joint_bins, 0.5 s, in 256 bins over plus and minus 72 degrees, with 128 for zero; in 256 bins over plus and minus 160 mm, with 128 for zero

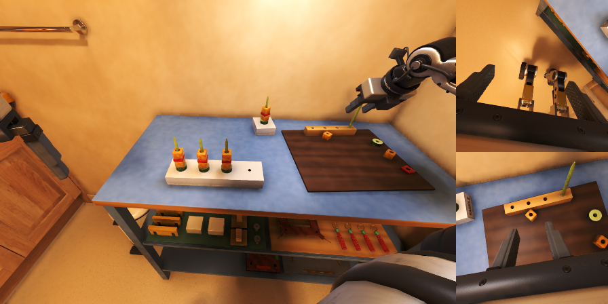R joints 99 103 -89 97 -103 66 21, 389 -623 995, 53 -26 -81, -44 -90 0, 41. L joints 110 45 -88 108 -71 101 -115, 397 169 1054, 0 0 -100, 0 -100 0, 110. Torso joints 369. Camera 116 -38 1251, 68 -34 -65, -44 -90 0

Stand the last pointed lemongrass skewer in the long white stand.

119 114 112 80 155 97 91 95 128 128 128 128 128 128 128 255 128
